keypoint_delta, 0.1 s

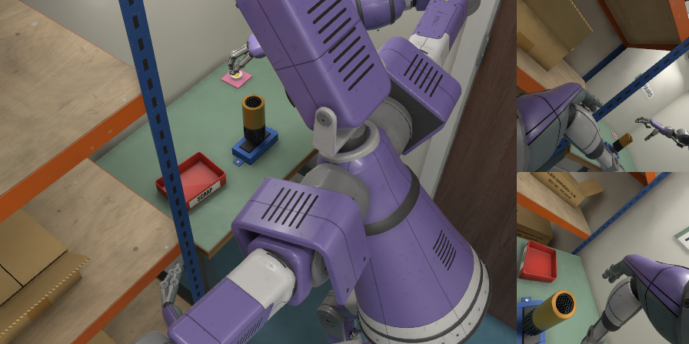R -31 920 1086, -25 94 22, -96 -23 -13, 96, tips 15 -12 123, 23 106 124, 6 106 125, -10 41 68. L -125 939 517, 47 3 88, 88 8 -47, 96, tips 15 12 123, 21 -106 124, 4 -106 125, -13 -107 122. Base. Camera 1170, -2 77 64, 100 3 0

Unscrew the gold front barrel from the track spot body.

R498501499499499497507501502t500506501i500491501m500494500r500500498 B500500500
